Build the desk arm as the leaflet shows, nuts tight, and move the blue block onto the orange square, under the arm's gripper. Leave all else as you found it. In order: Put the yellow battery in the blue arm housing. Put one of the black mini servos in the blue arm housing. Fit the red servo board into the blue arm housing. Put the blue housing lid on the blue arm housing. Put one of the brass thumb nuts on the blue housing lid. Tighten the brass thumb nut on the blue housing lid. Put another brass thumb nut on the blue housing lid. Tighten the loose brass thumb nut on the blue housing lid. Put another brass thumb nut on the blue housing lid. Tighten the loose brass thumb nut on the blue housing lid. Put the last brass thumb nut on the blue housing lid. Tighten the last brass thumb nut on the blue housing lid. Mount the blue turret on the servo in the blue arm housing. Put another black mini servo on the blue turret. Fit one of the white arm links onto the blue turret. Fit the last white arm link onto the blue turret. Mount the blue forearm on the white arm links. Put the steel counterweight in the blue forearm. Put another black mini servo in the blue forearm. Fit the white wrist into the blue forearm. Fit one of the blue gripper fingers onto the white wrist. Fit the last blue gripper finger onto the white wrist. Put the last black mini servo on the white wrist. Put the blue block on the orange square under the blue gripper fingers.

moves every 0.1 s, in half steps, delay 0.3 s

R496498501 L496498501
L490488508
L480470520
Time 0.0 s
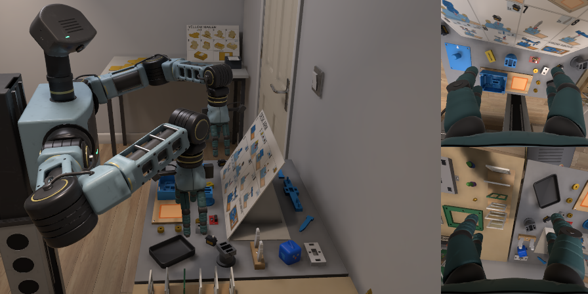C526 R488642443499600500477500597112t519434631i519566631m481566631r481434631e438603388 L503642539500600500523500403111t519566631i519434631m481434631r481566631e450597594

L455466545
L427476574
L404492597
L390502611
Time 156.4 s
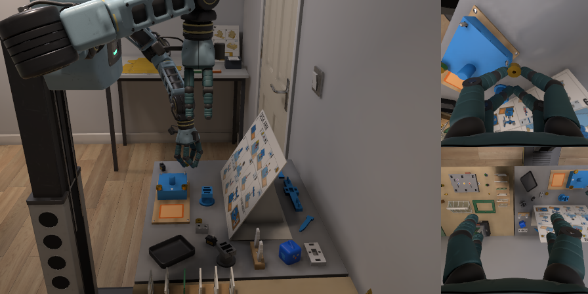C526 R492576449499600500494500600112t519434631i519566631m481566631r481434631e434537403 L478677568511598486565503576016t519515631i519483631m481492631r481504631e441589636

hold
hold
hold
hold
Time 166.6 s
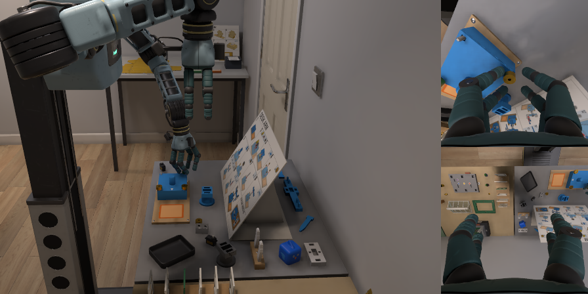C526 R492576450500600500493500600112t519434631i519566631m481566631r481434631e434537403 L474682570513598489566500575023t518519631i519480631m481481631r481519631e438590637

hold
hold
L498500502
hold
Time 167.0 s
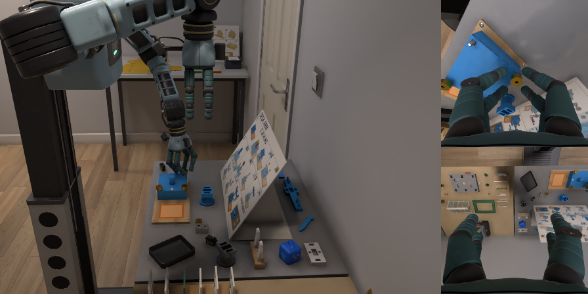C526 R493576449499600500494500600112t519434631i519566631m481566631r481434631e434537403 L473682569513599489566500575022t518519631i519481631m481481631r481519631e438590636

L499500492
L498500474
L507500456
L525500448
L545498457t500499499
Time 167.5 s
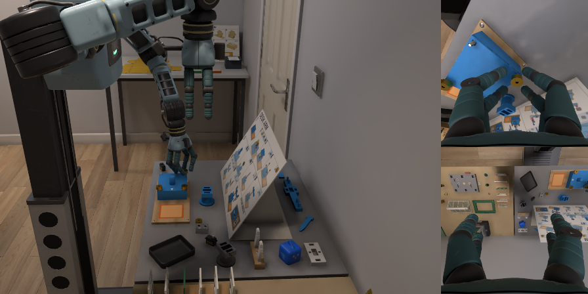C526 R492576449499600500494500600112t519434631i519566631m481566631r481434631e434537403 L473682569513598489566500575022t518519631i519481631m481481631r481519631e438591636

L558498478t499494498
L550498507t499489497
L534498536t499492498
L505498554t500498500
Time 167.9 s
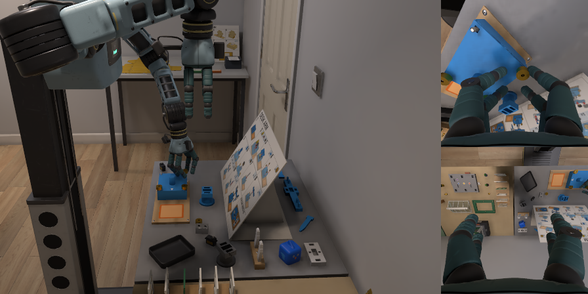C526 R492576450500600500493500600112t519434631i519566631m481566631r481434631e434537403 L477682563513599489566500575030t519527633i519481631m481481631r481519631e442594630

L476498563t500501501
L453500547
L438502522e476488525
L446502491t500501500i500512497
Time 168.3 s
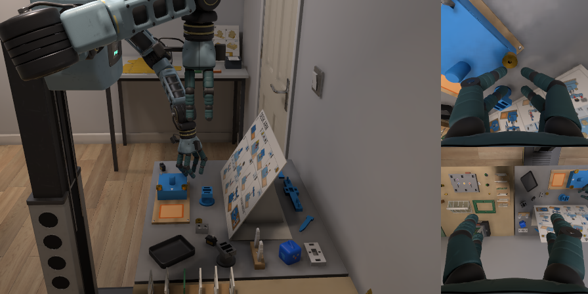C526 R493576449499600501494499600112t519434631i519566631m481566631r481434631e434537403 L482682566513599489566500575020t518517630i519481631m481481631r481519631e442592632

L464500460i500509498
L491500445i500503499
L520498439i500500501
L543498457
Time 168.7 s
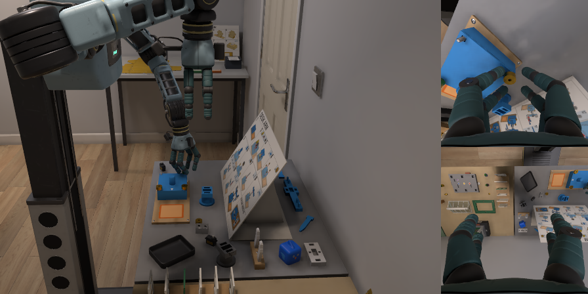C526 R492576450500600500493500600112t519434631i519566631m481566631r481434631e434537403 L474682570513598489566500575023t518519631i519480631m481481631r481519631e438591636

L558498478t499494499i500499500
L550498509t499489498
L534498538
L505498554t500499500
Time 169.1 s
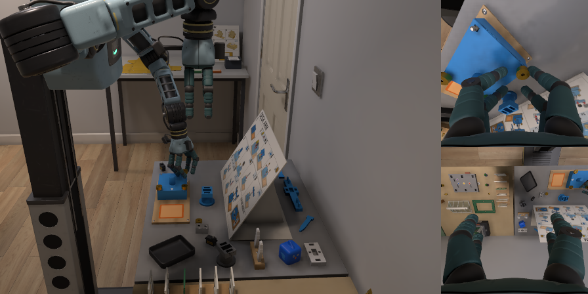C526 R492576450499600500493500600112t519434631i519566631m481566631r481434631e434537403 L477682563513599489566500575030t519527632i519481631m481481631r481519631e442594631

L476498563
L453500547
L438502522
L446502491i500512498e488502503
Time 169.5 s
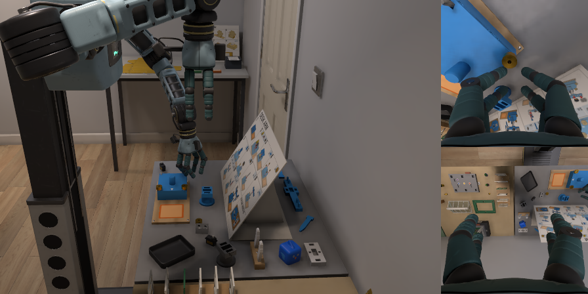C526 R493576449499600500494499600112t519434631i519566631m481566631r481434631e434537403 L482682567513598489566500575023t518518631i519479631m481481631r481519631e442591634

L462500462i500509498
L491500445i500503500
L520500439
L543498455i500499500
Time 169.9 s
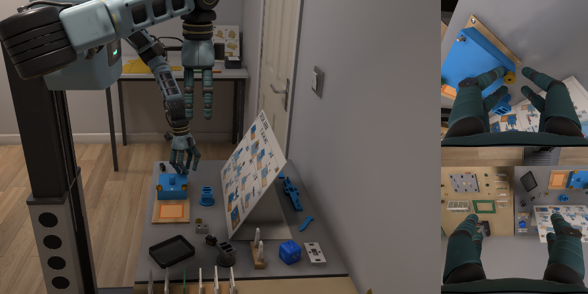C526 R492576449500600500493500600112t519434631i519566631m481566631r481434631e434537403 L475682571513598489566500575024t518519631i519478631m481481631r481519631e438590636

L558498478i500499500
L550498509t499489498
L534498538
L505498554t500499499
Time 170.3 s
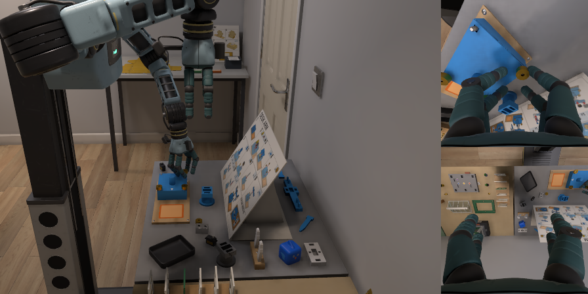C526 R492576450499600500493500600112t519434631i519566631m481566631r481434631e434537403 L477682563513599489566500575029t519527633i519481631m481481631r481519631e442594630

L474500562t500501500
L453500547
L438502522
L446500491i500512498e488504503
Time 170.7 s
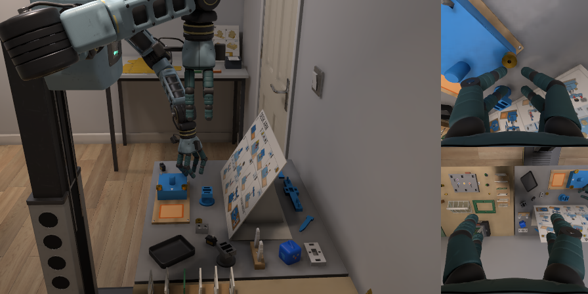C526 R493576449499600500494499600112t519434631i519566631m481566631r481434631e434537403 L482682567513598489566500575023t519518631i519479631m481481631r481519631e441591633

L462500462i500510498e503516484
L491500445i500503499
L522500439
L543498455i500499500
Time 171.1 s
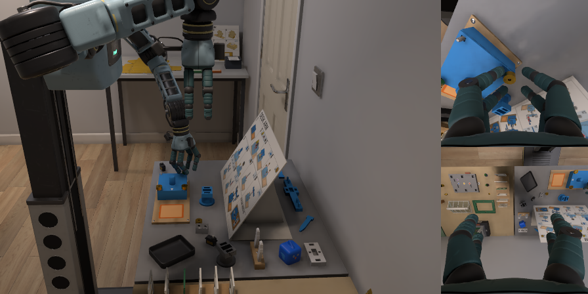C526 R492576449500600500493500600112t519434631i519566631m481566631r481434631e434537403 L475682571513598489566500575025t519519631i519478631m481481631r481519631e438590636

L558498478
L548498509t499490498
L534498538t499493498
L507498555t500499499
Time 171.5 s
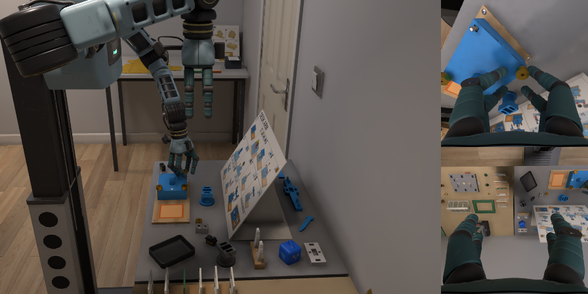C526 R492576450499600500493500600112t519434631i519566631m481566631r481434631e434537403 L477682563513599489566500575029t519527632i519481631m481481631r481519631e442594630

L476500563t500501500
L451500547
L436502522t500501501
L450500493i500512498e488502505
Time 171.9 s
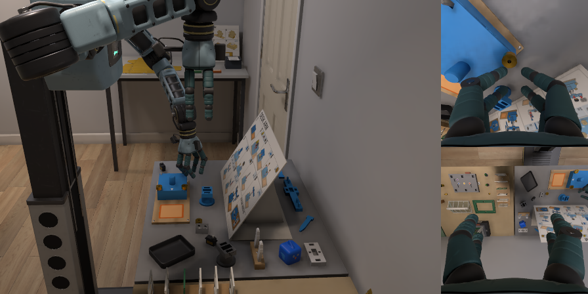C526 R493576449499600500494499600112t519434631i519566631m481566631r481434631e434537403 L482682567513598489566500575022t518518630i519480631m481481631r481519631e441591633

L476500466i500510498e509514485
L504500464i500503500
L521500477
L522500493i500498500
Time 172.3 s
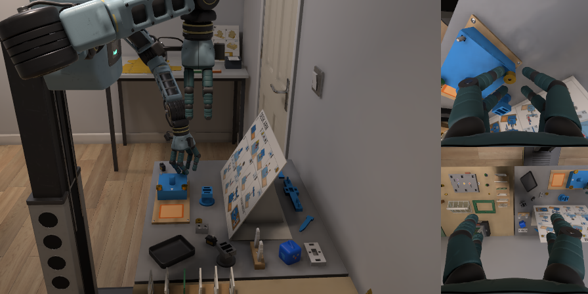C526 R492576449500600500493500600112t519434631i519566631m481566631r481434631e434537403 L475682570513598489566500575025t518520631i519478631m481481631r481519631e437590636

Li500499500
hold
hold
L500498502
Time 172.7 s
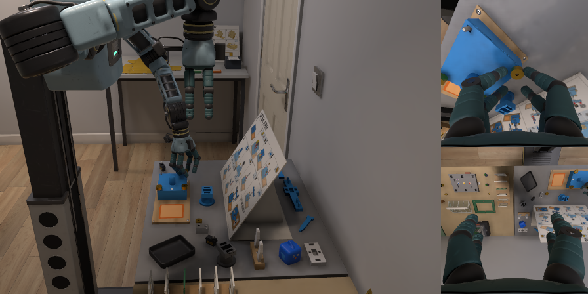C526 R493576449499600500494500600112t519434631i519566631m481566631r481434631e434537403 L477682566513599489566500575023t519521631i519481631m481481631r481519631e440592634

hold
hold
Lt500494500i500505500m500504500r500495500
hold
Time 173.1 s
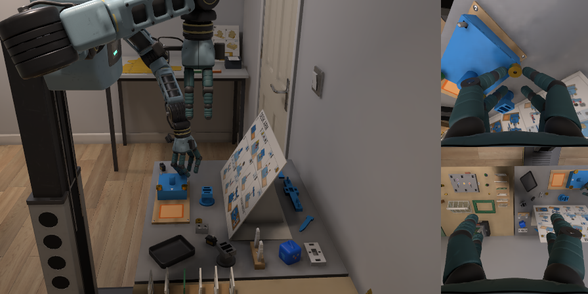C526 R492576449500600500494500600112t519434631i519566631m481566631r481434631e434537403 L477682567513598489566500575023t518520631i519481631m481481631r481519631e440592634

Lt500494500m500504500
Lt500500499i500499500m500504500r500495500
Lm500504500r500495500
Lm500504500
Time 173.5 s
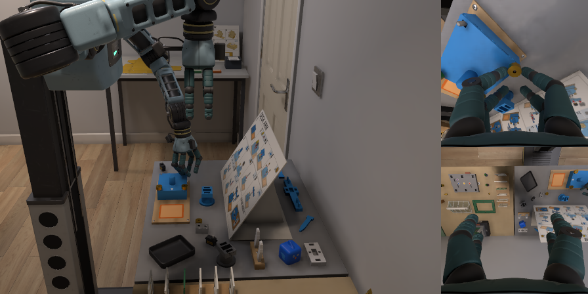C526 R493576449499600500494500600112t519434631i519566631m481566631r481434631e434537403 L477682567513599489566500575018t518517632i519482632m481484631r481515631e441592634

Lm500504500r500495500
Lm500504500r500495500
Lm500504500
Lm500504500r500495500
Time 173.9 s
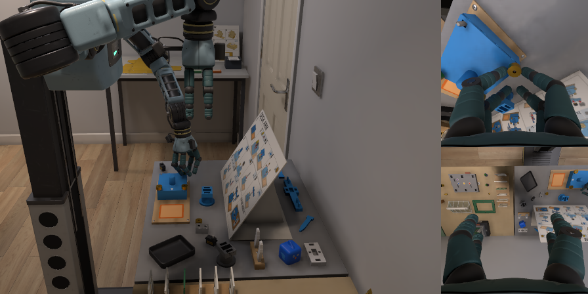C526 R493576449499600500494500600112t519434631i519566631m481566631r481434631e434537403 L477682567513599489566500575020t518518631i519481631m481488631r481511631e441592634

Lm500504500
Lt500496498i500508497m500506497r500494497
Lt500487495i500521491m500519490r500481489
Lt500486495i500522491m500520489r500480488
Lr500482489
Lt500487495m500519489r500481489
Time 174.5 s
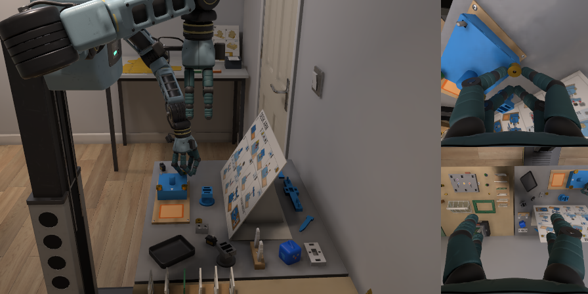C526 R493576449499600500494500600112t519434631i519566631m481566631r481434631e434537403 L477682567513598489566500575018t518517630i519483631m481493631r481505631e440592634

Li500521491m500520489
Lt500486494i500522490m500520488r500480488
Lt500485494i500523489m500521487r500479487
Li500524489m500522487r500478487
Lt500484493i500525488m500522486r500477486
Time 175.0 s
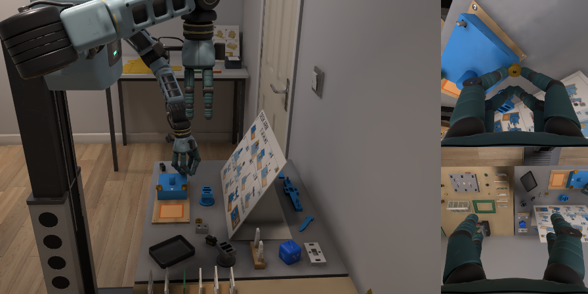C526 R493576449499600500494500600112t519434631i519566631m481566631r481434631e434537403 L477682567513598489566500575015t518516630i519484630m481494630r481504630e440592634

Lm500523486r500477485
Lt500483493i500526487m500524485r500476485
Li500527487r500475484
Lt501482492i500528486m500525484r500475483
Lr500474483
hold
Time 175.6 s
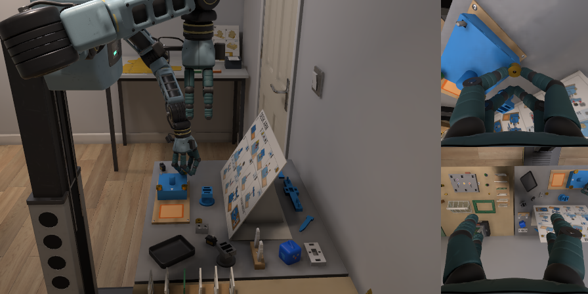C526 R493576449499600500494500600112t519434631i519566631m481566631r481434631e434537403 L477682567513598489566500575015t518515630i519484630m481494630r481504630e440592634

L496500500500508500500t500485493i500524488m500522486r500478486
L494500498500524500500t500489496i500519492m500517491r500483490
L494500498500538500500
L492500497500548500500
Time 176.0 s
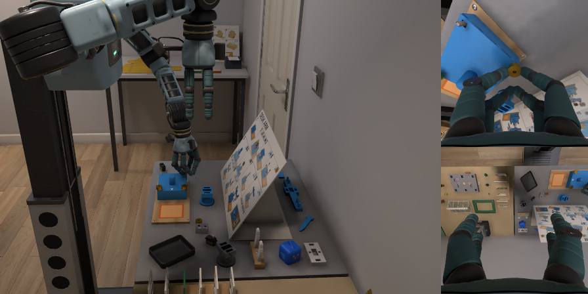C526 R493576449499600500494500600112t519434631i519566631m481566631r481434631e434537403 L477682567513598489566500575014t519515630i519484630m481494630r481504630e440592634

L492500497500552500500
L492500497500554500500
L492500497500554500500
L492498497500552500500
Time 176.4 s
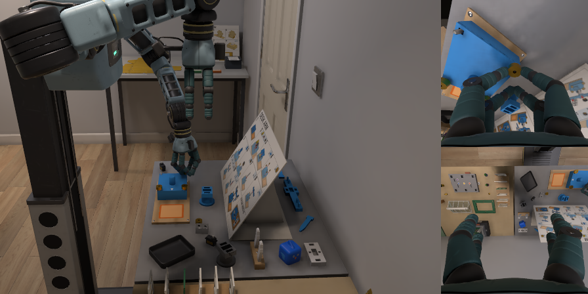C526 R493576449499600500494500600112t519434631i519566631m481566631r481434631e434537403 L477682566511598487577500564015t519516630i519484630m481494630r481504630e442591634

L490498499500552500500e522484499
L490500499500552500500
L490500499500554500500
L492500501500554500500
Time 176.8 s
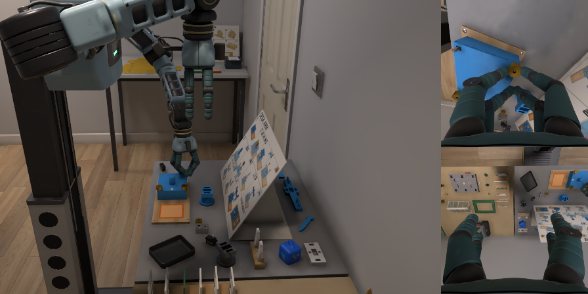C526 R492576449499600500494500600112t519434631i519566631m481566631r481434631e434537403 L476682565507599484592500539015t519515630i519484631m481494630r481504630e444590634

L492498501500554500500
L492500501500554500500
L492500501500554500500t499487495i501521491m500519489r500480489
L492500503500554500500t499484493i501525488m500523486r500477485
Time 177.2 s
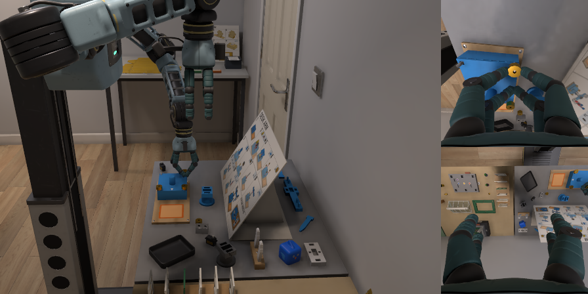C526 R493576449499600500494500600112t519434631i519566631m481566631r481434631e434537403 L474682565502599483600500508015t519515630i519484631m481494630r481504630e448587634

L492498503500552500500t499485494i501524489m500522487r500478487
L492498503500552500500t500484493i501525487m500523485r500477485
L492498503500552500500t500489496i501519492m500517491r500483490
L492500505500554500500t500486494i501523489m500521487r500479487e523486491
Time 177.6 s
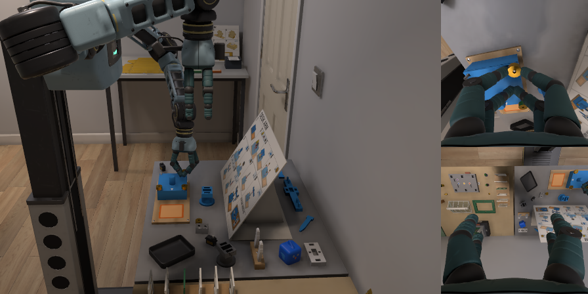C526 R492576449500600500494500600112t519434631i519566631m481566631r481434631e434537403 L473682565497599483598500479014t518515630i519484631m481494630r481504630e450586633

L492500505500554500500t500483492i501527485m500525484r500475483
L492500505500554500500t500488495i501520491m500517490r500482489
L494498506500554500500t500486494i501523489m500521487r500479487
L494498506500552500500t500489496i501519492m500517491r500483490
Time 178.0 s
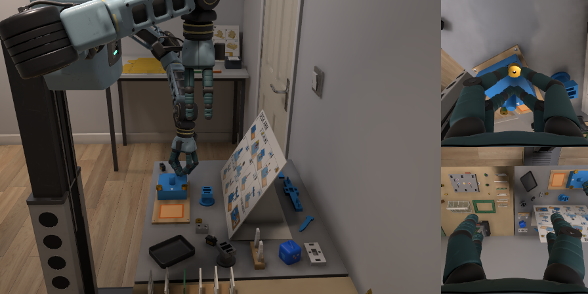C526 R492576449499600500494500600112t519434631i519566631m481566631r481434631e434537403 L472682566492599485588500453015t519515630i519484631m481494630r481504630e453584632

L494498508500554500500i501519492
L494498508500552500500t500487495i501522490m500519489r500481488
L495500508500554500500t500485493i501526487m500523486r500477485
L495500508500552500500t500485494i501524488m500522487r500478486
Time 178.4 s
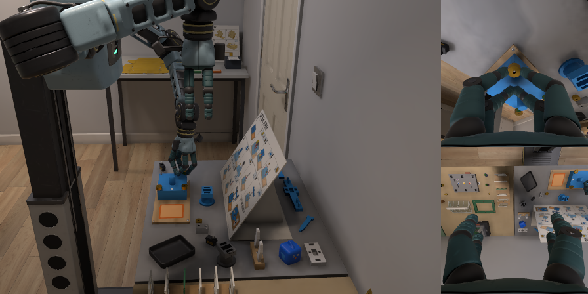C526 R492576449499600500494500600112t519434631i519566631m481566631r481434631e434537403 L471682566488599487573500432015t519515630i519484631m481494630r481504630e455583631

L495500508500554500500t500489495i501519491m500517490r500483490
L495498508500554500500t500486494i501524488m500521487r500479487
L497498508500554500500t500487495i501522490m500520489r500480489
L497498508500552500500i501522490m500519489r500481489
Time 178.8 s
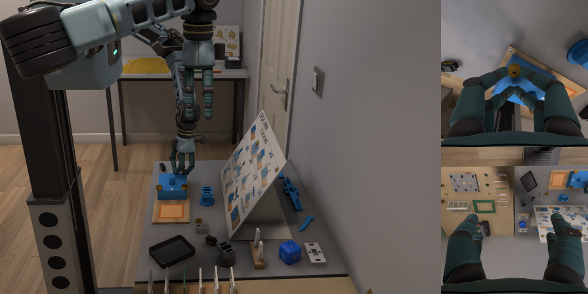C526 R492576449499600500494500600112t519434631i519566631m481566631r481434631e434537403 L470682567485598491551500414014t519515630i519484631m481494630r481504630e457582629

L497498508500552500500t500485494i501526488m500523486r500477486
L497498508500552500500t499482492i501529485m500527483r500473482
L499500508498554500500t499479490i501533481m500530479r500470478
L499500508498554500500t500477488i501536477m500533475r500467474e519488487
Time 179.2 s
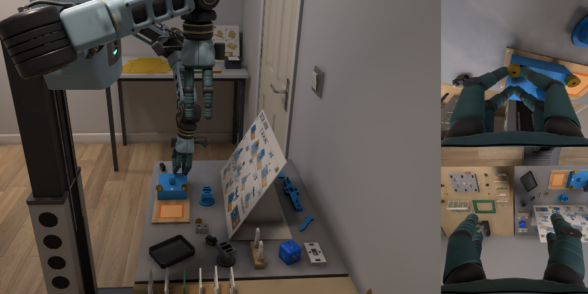C526 R492576449499600500494500600112t519434631i519566631m481566631r481434631e434537403 L470682569483598496521500402015t519515630i519484631m481494630r481504630e460581627

L499498508500554500500t500478489i501535479m500532477r500468476
L499498508500554498500t500482492i501529484m500526483r500474482
L501498508500554498500t500480490i501533481m500530479r500470478
L501498508500554500500t500477488i501536477m500533475r500467474
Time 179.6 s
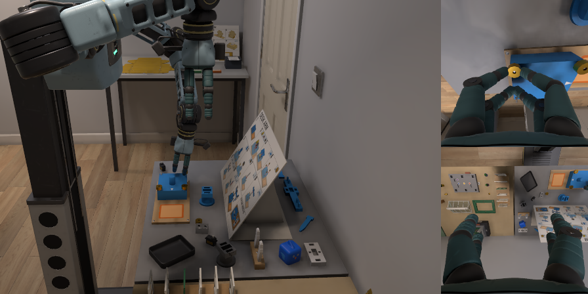C526 R492576449499600500494500600112t519434631i519566631m481566631r481434631e434537403 L470682570482598500496500400014t518515630i519484631m481494630r481504630e462580626

L501498508500552500500t500475486i501539473m500535471r500465470
L504498506500552500500i501539473
L504498506500552500500i501539474r500465471
L504498506500554500500i501539474m500535472
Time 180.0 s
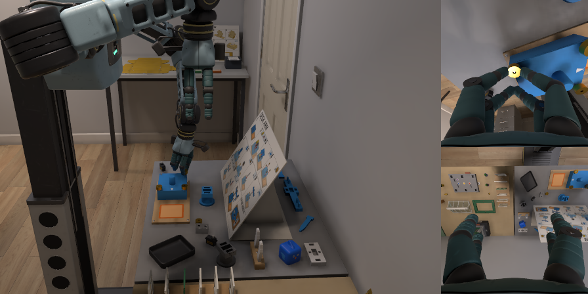C526 R492576449499600500494500600112t519434631i519566631m481566631r481434631e434537403 L470682571484598505468500405014t518515630i519484631m481494630r481504630e464578624

L504498506500554500500
L504498506498554500500
L506498504498552500500
L506498504498552500500e500502498
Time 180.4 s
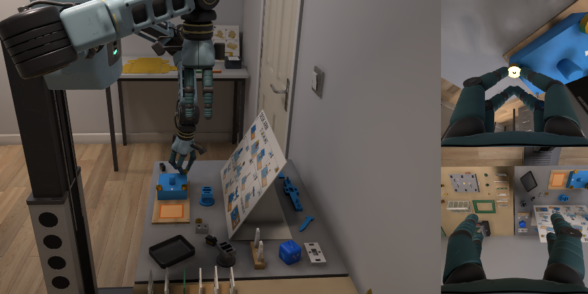C526 R492576449499600500494500600112t519434631i519566631m481566631r481434631e434537403 L470682572486598511440500420013t518514630i519485630m481495630r481504630e467577622

L506498504500552498500
L506498504500554498500
L506498502500554498500
L506498502500554500500e500502498
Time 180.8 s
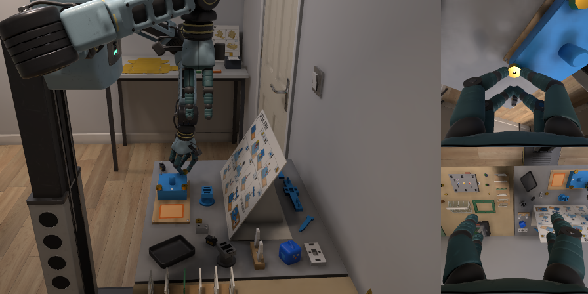C526 R492576449499600500494500600112t519434631i519566631m481566631r481434631e434537403 L471682573489598514420499441013t518515630i519485630m481495630r481504630e468577621

L506498502500552500500
L506498502500552500500e498504502
L506498500498552500500
L506498500498554500500
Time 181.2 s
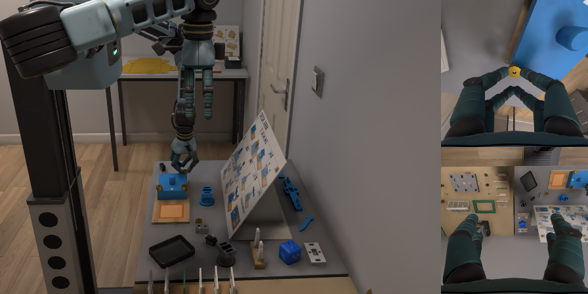C526 R493576449499600500494500600112t519434631i519566631m481566631r481434631e434537403 L472682574494598517406500466013t518514630i519485630m481495630r481504630e468576620

L506498500500554500500e496502504
L506498498500554500500
L506498498500552500500
L506498498500552500500
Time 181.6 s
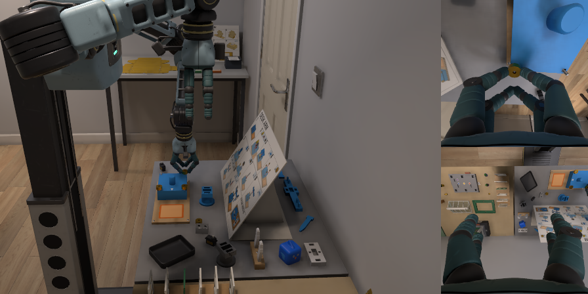C526 R492576449499600500494500600112t519434631i519566631m481566631r481434631e434537403 L474682574499599517400500494013t518515630i519485630m481495630r481504630e468576620

L506498498500552500500e502496502
L506498496500552500500e494504508
L506498496500552500500t500478489i501535477m500532476r500468475
L506498496498554500500t500475487i501538474m500535472r500465471
